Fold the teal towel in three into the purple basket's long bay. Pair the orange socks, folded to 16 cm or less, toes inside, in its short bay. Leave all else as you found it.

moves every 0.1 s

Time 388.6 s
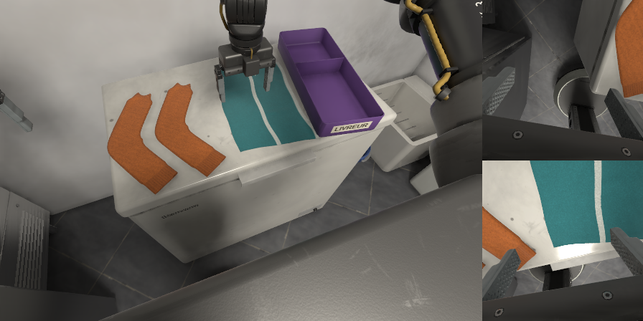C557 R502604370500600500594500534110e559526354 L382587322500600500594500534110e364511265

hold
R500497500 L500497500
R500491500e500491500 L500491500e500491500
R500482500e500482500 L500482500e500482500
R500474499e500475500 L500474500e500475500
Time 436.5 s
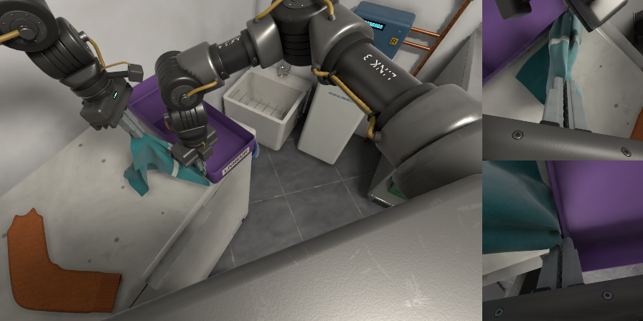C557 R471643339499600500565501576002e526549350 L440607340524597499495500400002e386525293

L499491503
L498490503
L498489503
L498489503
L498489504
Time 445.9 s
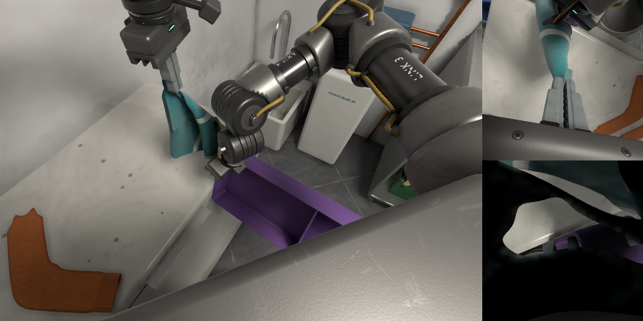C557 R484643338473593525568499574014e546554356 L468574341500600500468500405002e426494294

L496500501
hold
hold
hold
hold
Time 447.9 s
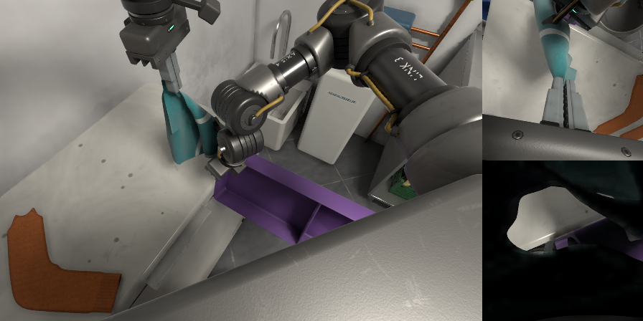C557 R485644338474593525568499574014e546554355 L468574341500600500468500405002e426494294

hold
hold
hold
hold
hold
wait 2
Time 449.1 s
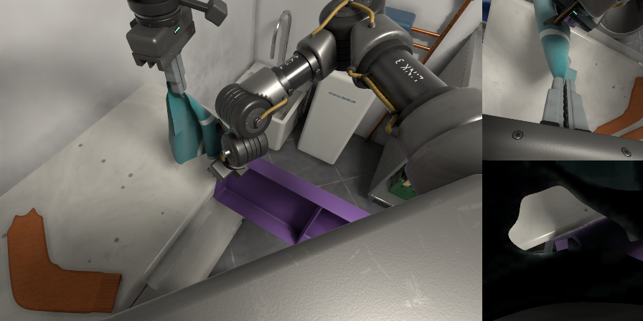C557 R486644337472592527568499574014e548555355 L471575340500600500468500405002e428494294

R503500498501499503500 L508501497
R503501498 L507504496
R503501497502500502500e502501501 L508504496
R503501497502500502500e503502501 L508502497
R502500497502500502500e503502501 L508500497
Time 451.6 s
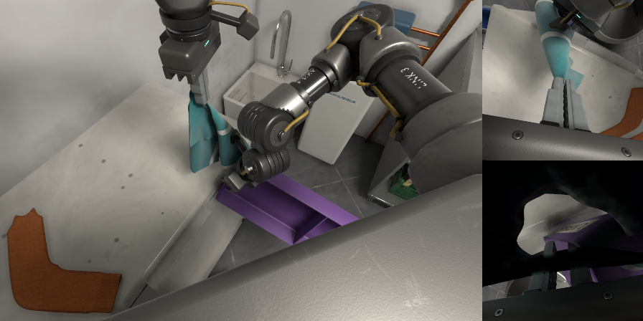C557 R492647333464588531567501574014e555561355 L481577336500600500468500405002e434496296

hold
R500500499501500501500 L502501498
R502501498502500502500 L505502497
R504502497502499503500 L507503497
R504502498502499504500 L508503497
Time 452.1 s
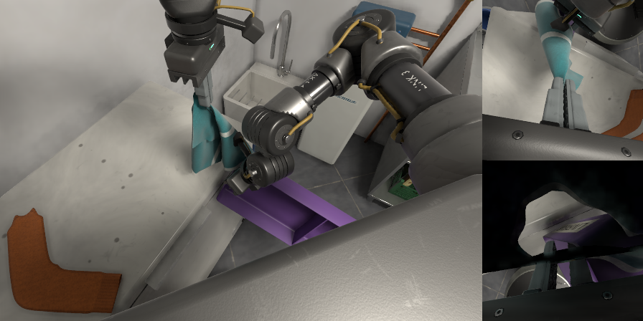C557 R494647332462586533567502574014e557562355 L483578336500600500468500405002e435496296

R504503498502500504500 L508503497
R503503498503500503500 L507504497
R503503497502500503500 L506504497
R502502497502499504500 L505504496
R503503497502499504500 L506503497
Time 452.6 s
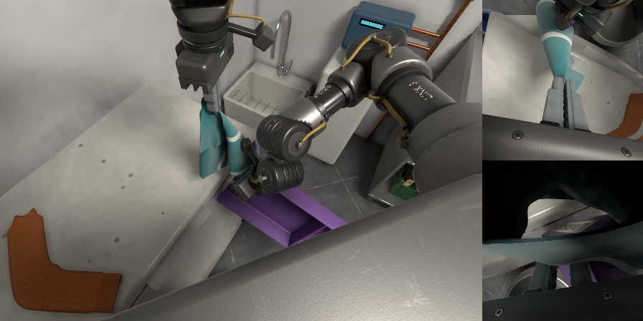C557 R497649331457583535567503574014e566569354 L487580334500600500468500405002e438498297

R504503497502500503500 L508504497
R503502497502500503500 L508504497
R502502497502500504500 L506504497
R502503496502499504500 L505504497
R504503497502500503500 L506505497
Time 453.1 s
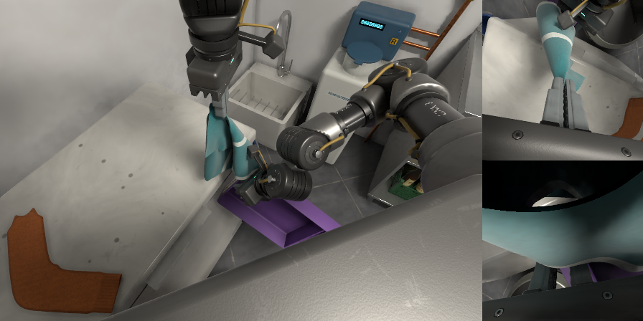C557 R499651329453579538566504575014e580580348 L491583333500600500468500405002e440499298

R504503496502500503500 L507505497
R503502498502500503500 L506504497
R503501500502500502500 L503502498
hold
hold
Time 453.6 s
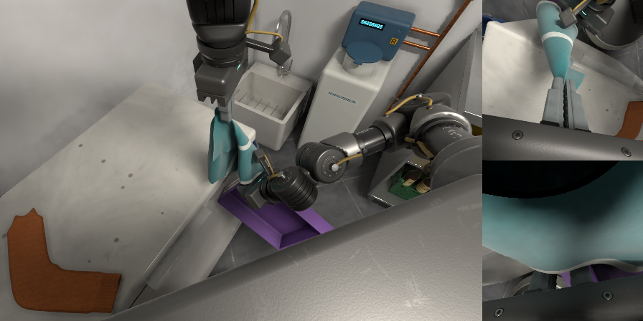C557 R500652328450577540566504575014e595592337 L493584332500600500468500405002e441500299

hold
hold
hold
hold
hold
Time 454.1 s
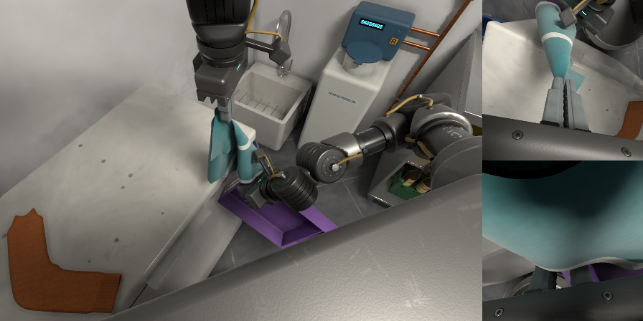C557 R500652328450577540567504575014e595592337 L493584332500600500468500405002e441500299

hold
hold
hold
hold
hold
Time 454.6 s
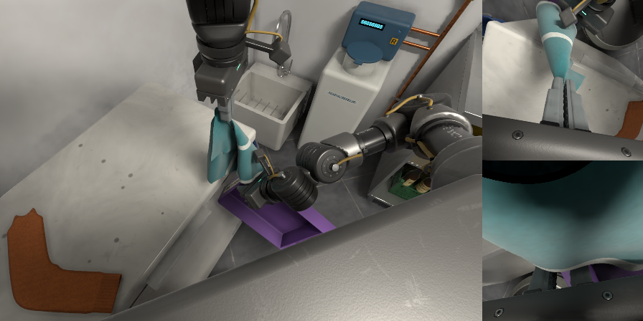C557 R500652328450577540567504575014e595592337 L493584332500600500468500405002e441500299

hold
hold
hold
hold
hold
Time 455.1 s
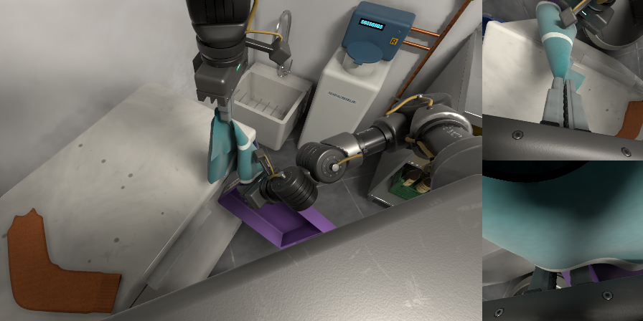C557 R500652328450577540567504575014e595592337 L493584332500600500468500405002e441500299

hold
hold
hold
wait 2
R497499500498506503512
R495498499497512505500
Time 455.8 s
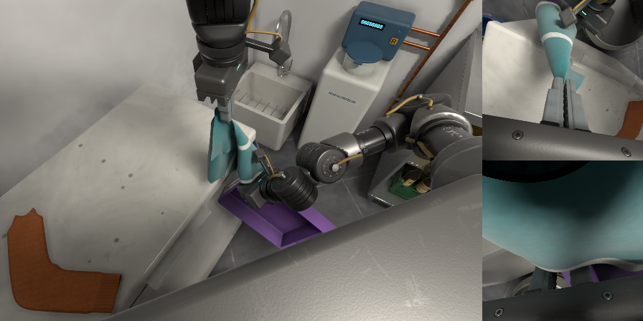C557 R500652328451577541568505573014e595593337 L493584332500600500468500405002e441500299

R494498500495516507500
R494497501495517508500e500521486
R495497503495517508500e508531474
R496497502496515507500e510545459
R498496504496515506500e505549452 Le502497498
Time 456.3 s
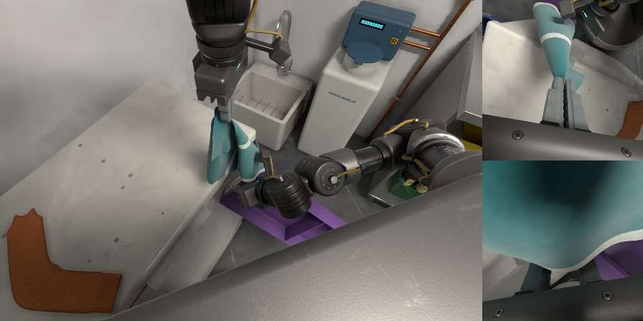C557 R499652328454575548584519551027e597605327 L493584332500600500468500405002e441500299

R499496505496516507500e496542459
R499496506496517508500e490526475
R497496506496518508500e489515489
R497496506495518508500
R498496505495518508500
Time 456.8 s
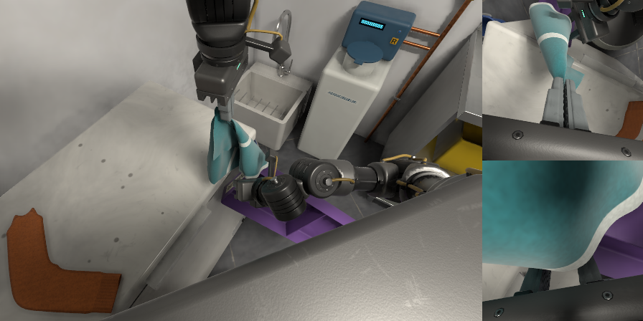C557 R499651331460574554592533523027e595618314 L493584332500600500468500405002e442500298

R498496505495518508500
R498495505496518508500
R498496504496518508500
R499496504496518508500
R499497504495518508500
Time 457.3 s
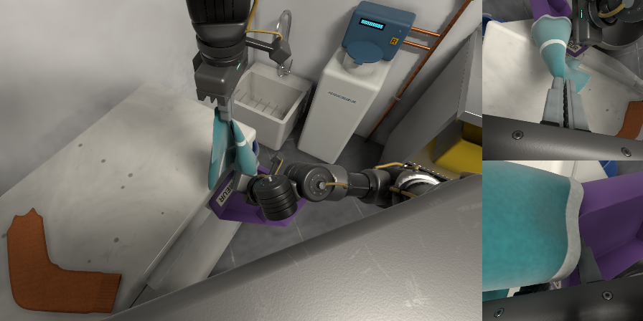C557 R500650333468574559589545491027e591622311 L493584332500600500468500405002e442500298

R498497503495518508500
R500497503495517507500
R500497503496516507500
R501499503496513506500
R500499502498508503500
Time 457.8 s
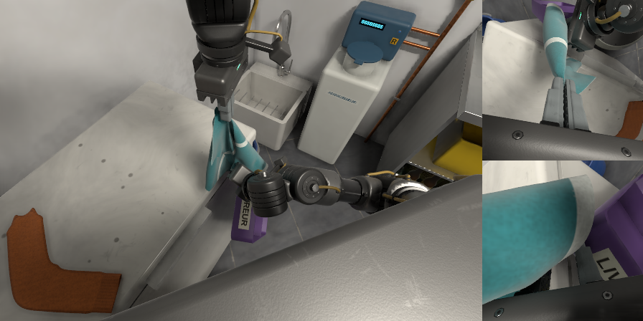C557 R499648335475575561576554464026e587626308 L493584332500600500468500405002e442500298

hold
hold
hold
hold
hold
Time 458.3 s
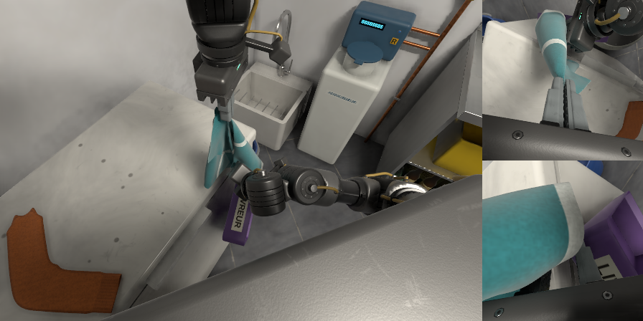C557 R499648335477576561575554462026e586626307 L493584332500600500468500405002e442500298

hold
hold
hold
hold
hold
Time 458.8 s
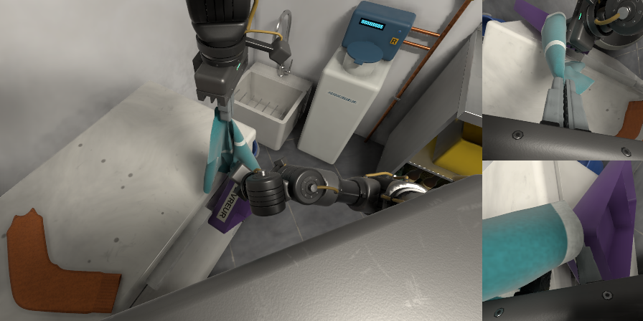C557 R499648335477576561575554462026e586626307 L493584332500600500468500405002e442500298

hold
hold
hold
hold
hold
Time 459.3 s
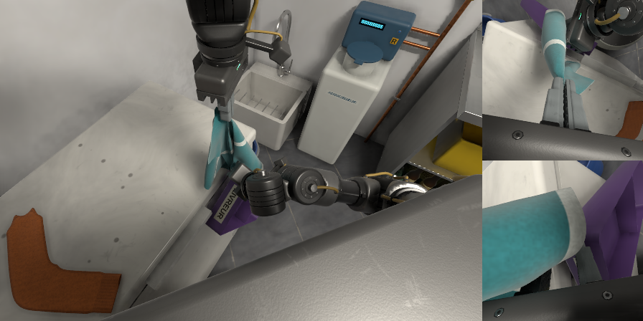C557 R499648335477576561575554462026e586626307 L493584332500600500468500405002e442500298

hold
hold
hold
hold
hold
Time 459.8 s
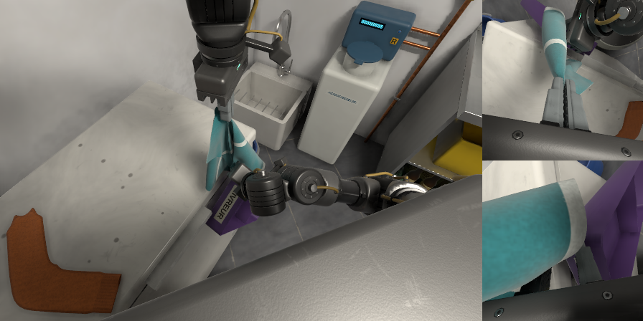C557 R499648335477576561575554462026e586626307 L493584332500600500468500405002e442500298

hold
hold
hold
hold
hold
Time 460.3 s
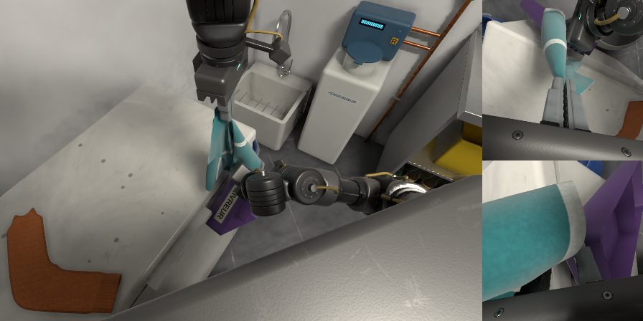C557 R499648335477576561575554462026e586626307 L493584332500600500468500405002e442500298

hold
hold
hold
hold
hold
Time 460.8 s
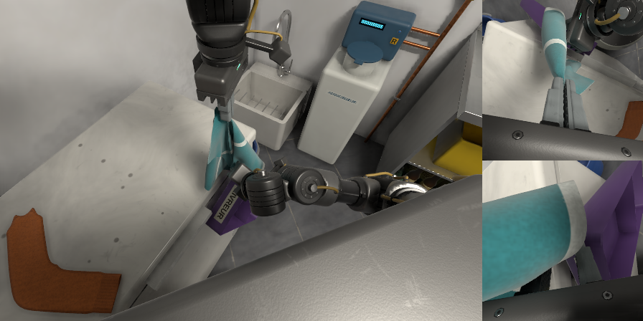C557 R499648335477576561575554462026e586626307 L493584332500600500468500405002e442500298

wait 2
R495501491499494500518 L502499502502500499500
R490503481498488500500 L505499505504500498500
R486504472497483501500 L507500507506500497500
R485504468497481501500 L509500508507500496500
R486505467498480501500 L509500509508500496500
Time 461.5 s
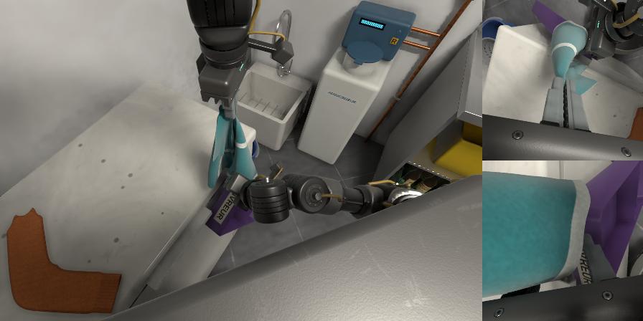C557 R495650326465578552581553475044e588629302 L495585335503600507468508405002e441500299

R488506468499480501500 L510500509509500496500
R490507469500480500500 L510500510509500495500
R493507470500480500500e513501486 L511500511509500495500
R495508472502480500500e515498488 L510500511509500495500
R497510475503480500500e515501481 L509500509509500496500
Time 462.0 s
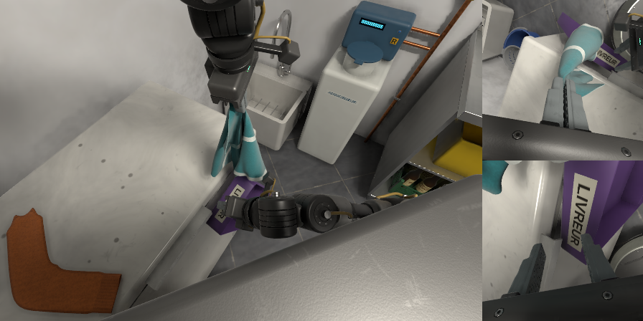C557 R490653311449578538584553504044e593630295 L500586340511597521469523408002e439502300

R499511479505480500500e511512451 L506499505506500497500
R502513481507481500500e510515431 L503499502
R506513486509482499500e510511431
R508513492512483498500e510504446
R509514498514485498500e509500454
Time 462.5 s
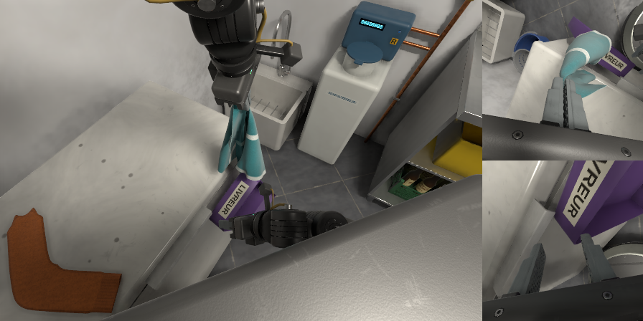C557 R492659304440574529579550537044e598634271 L502586342513596526470529409002e438503300

R510515503515487497500e510498463
R512514507516488496500e509496469
R514514510517489495500e508495474
R515512513517490495500e508495478
R516512515517491494500e507495482
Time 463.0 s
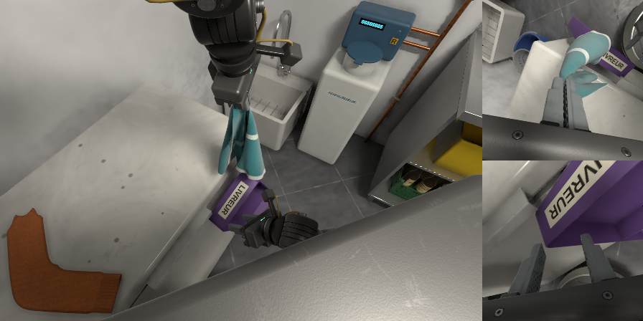C557 R498666307438569536571531563044e603632257 L502586342513596526470529409002e438503300

R516510517518492494500e506495486
R517510519518493493500e506496489
R517508521518494493500e506497492
R518506523518495492500e505497494
R518504523519495492500
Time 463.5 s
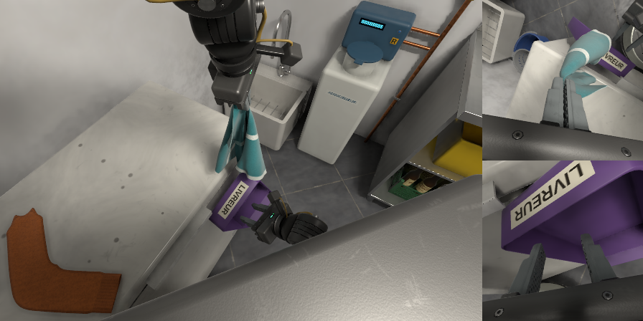C557 R505670315440564547565506576044e606630252 L502586342513596526470529409002e438503300

R518503524519495492500
R517502524518496492500
R517499525518496492500
R516497525518496492500
R517496524518496491500
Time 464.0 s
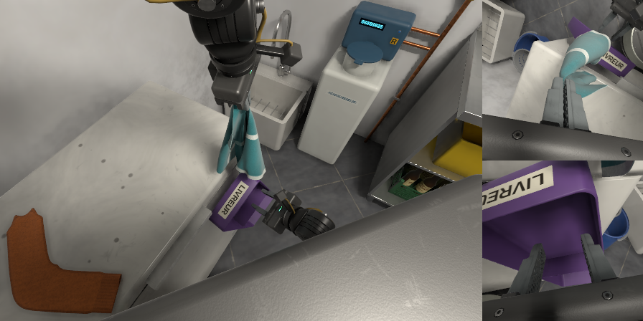C557 R514671329444554562556470577044e609628252 L502586342513596526470529409002e438503300

R515496522516497492500
R513496517513498493500
R507497510508499496500
R503499504
hold
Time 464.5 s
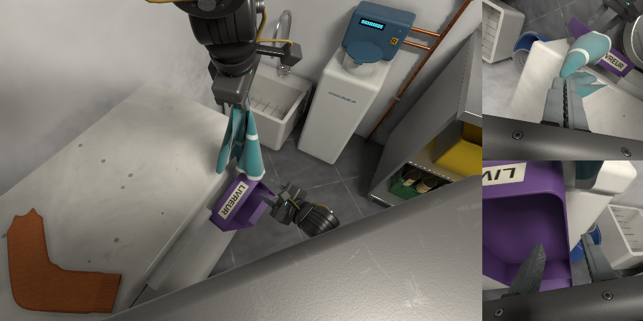C557 R519670336446547570550451572044e610628253 L502586342513596526470529409002e438503300

hold
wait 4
L501498499
hold
hold
hold
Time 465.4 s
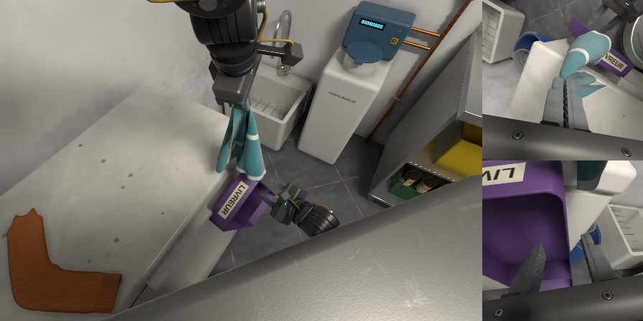C557 R519670336446547570550451572044e610628253 L502586342513596526470529409002e438503300

hold
hold
hold
R501505504499501501500
R501510508498502503500
R502513511497503504500
